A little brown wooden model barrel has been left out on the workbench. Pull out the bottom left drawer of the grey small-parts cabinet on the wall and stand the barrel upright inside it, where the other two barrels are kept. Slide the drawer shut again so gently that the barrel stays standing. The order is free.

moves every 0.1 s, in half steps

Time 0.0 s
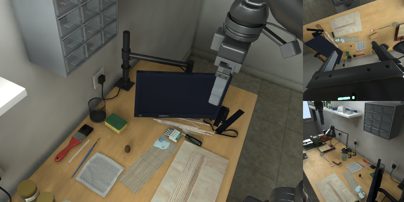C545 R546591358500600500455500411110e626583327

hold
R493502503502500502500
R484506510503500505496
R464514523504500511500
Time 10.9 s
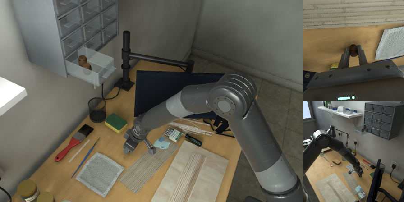C545 R493745419472595513455500411026e561612373

R500500500
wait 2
R502486500
R502468498
R503440494
R502416488
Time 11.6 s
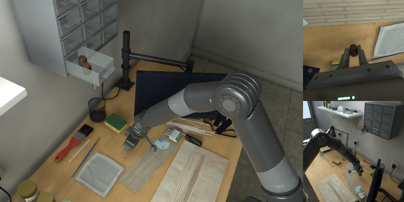C545 R493741419472595514455500411026e564609371

R499398480
R496392473
R492390470
R490388470
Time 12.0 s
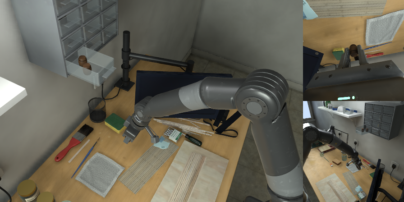C545 R493720414472595514455500411026e573599360

R491388468
R491388468
R492390470
R492390472
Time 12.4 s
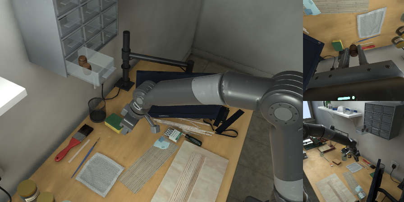C545 R491693407472595513455500411026e583592351

R492390474
R492388476
R493386479
R493386481502500500500
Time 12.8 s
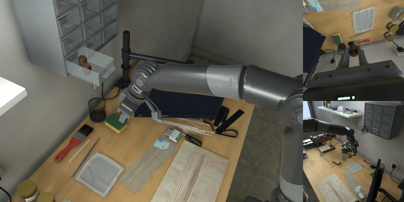C545 R490669401472595513455499411026e590588345

R492386485
R494386489
R495386493
R497386495
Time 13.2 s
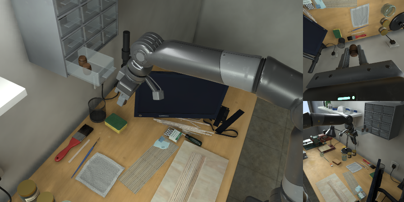C545 R488645399472595514455500411026e593587343

R496386499
R496386501
R487392506
R476404512
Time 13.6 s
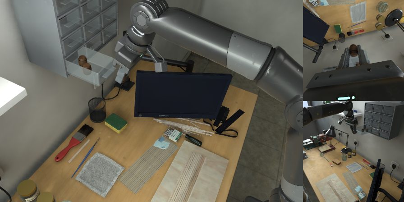C545 R488624399472595514455500411026e590588345

R456438524
R439470531
R434496534
R445504530500500500500
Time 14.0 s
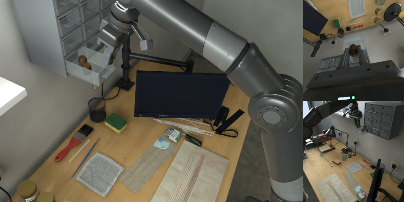C545 R478612403472595514455500411026e574596353

R462506520
R480504511
R493502503
R498502502
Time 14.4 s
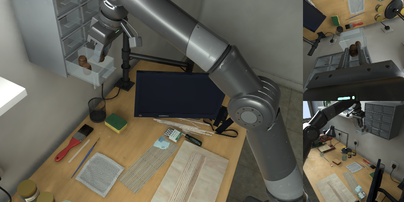C545 R471613407472595514455500411026e567601356

hold
hold
R500510500
R498524502
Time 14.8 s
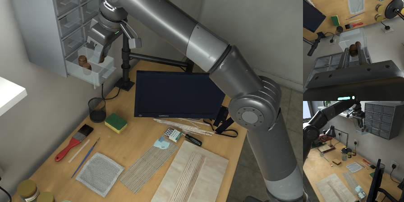C545 R471614407472595514455500411026e567601356

R496542501
R493554503
R493548503
R496534501
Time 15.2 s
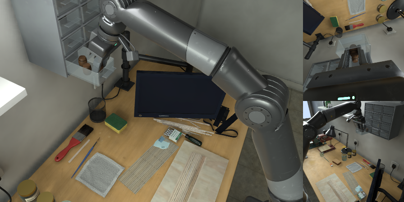C545 R470624408472595514455500411026e570599354

R498524500
R500518500
hold
hold
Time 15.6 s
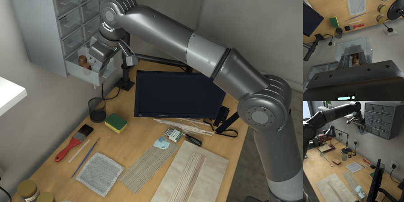C545 R470627408472595514455500411026e571598354

hold
R500500502500500500511
hold
R500500500
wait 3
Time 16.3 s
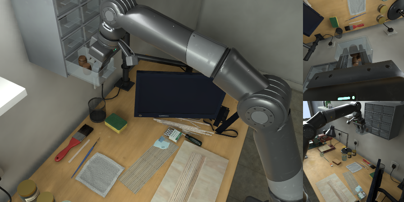C545 R470627408472595514455500411037e571598354

hold
hold
R500492500
R502482500
R504464499502500502500
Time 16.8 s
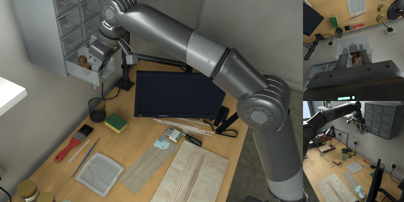C545 R470626408472595514455500411037e571598354

R507444497501500504500
R511436494503500507500
R515450492503500507500
R518464491506500513531
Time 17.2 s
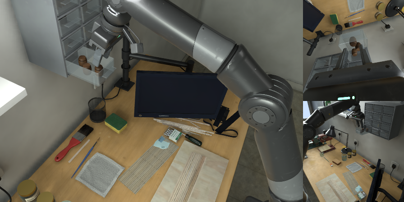C545 R472614407468594516455500411037e572597353

R522480489511500522500
R529488484514500528500
R533494483515500531500
R531498483515500531500
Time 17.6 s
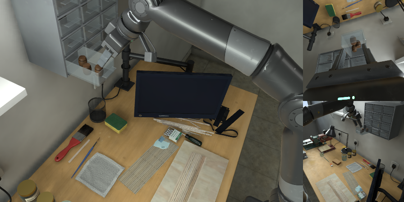C545 R477612404452584524455500411057e591588344

R529500484515500531500
R524508488514500528500
R520514491512500524500
R513530494511500522500
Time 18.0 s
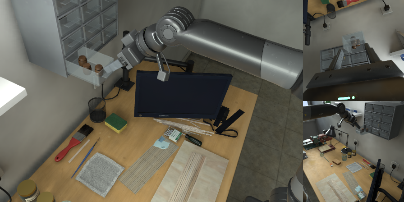C545 R483613401436570532455500411068e608584336

R507548495511500522500
R502552498509500518500
R500540500506500513500
R500522500505500507500
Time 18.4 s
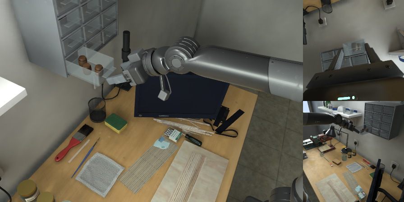C545 R483623401428559536455500411068e614583333

hold
R500500500
hold
hold
hold
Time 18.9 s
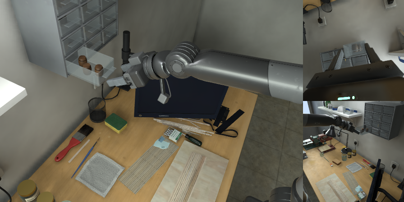C545 R483624401427557537455501411068e615583333

R491500505
R483500507
R480500511
R482500509
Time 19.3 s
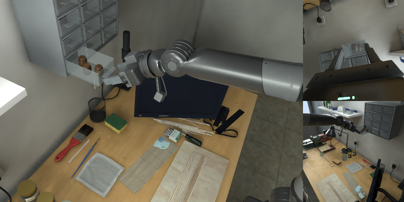C545 R480624403427558537455501411068e612583334

R489500506
hold
hold
R500500500500500502483
hold
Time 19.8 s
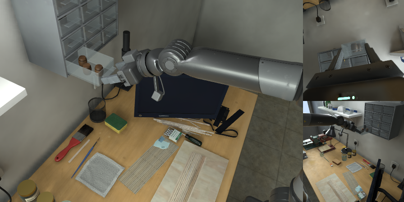C545 R479624403427557537455500411068e611583335

R500500500
hold
hold
hold
R497500504500500500495
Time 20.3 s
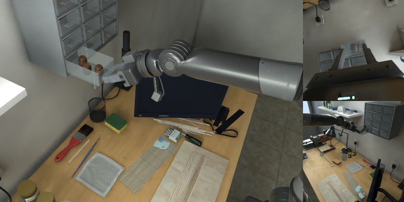C545 R479624403427557537455500411055e611583335

R491500507
R478500513
R464500521
R449500529
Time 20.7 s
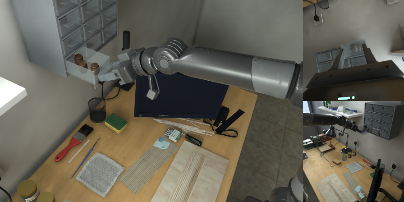C545 R475624405427557537455500411055e606584337

R438500533
R434500536
R436500535500500500500
R445500530
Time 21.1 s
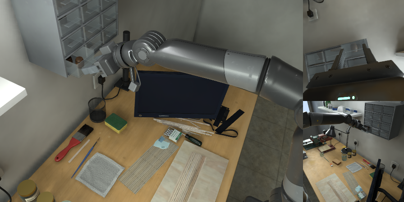C545 R461624412427557537455500411055e593587343

R458500522
R473500516
R484500510
R489500508
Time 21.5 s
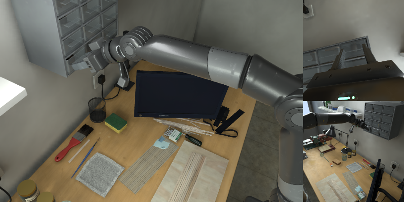C545 R455624415427557537455500411055e586590346

R491500507
R495500505
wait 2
R495500503500500500510
R495500503500500500509
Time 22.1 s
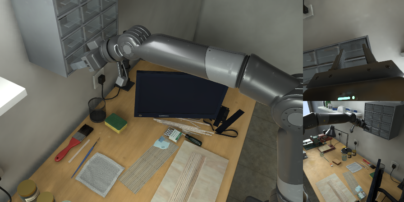C545 R454624416427558537455500411055e585590347

hold
hold
hold
hold
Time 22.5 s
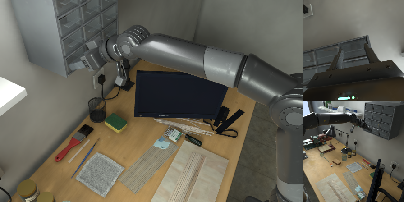C545 R453624416427558537455500411064e585591347

R504498499500500500508
R513498494
R528494486500500500525
R544490478
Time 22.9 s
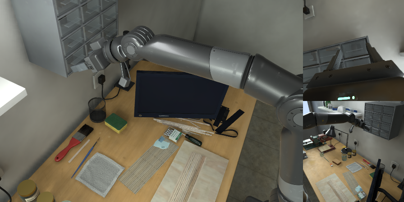C545 R457623414427557537455500411080e587589346

R559486471500500500524
R570480464
R575478463500500500514
R566480466
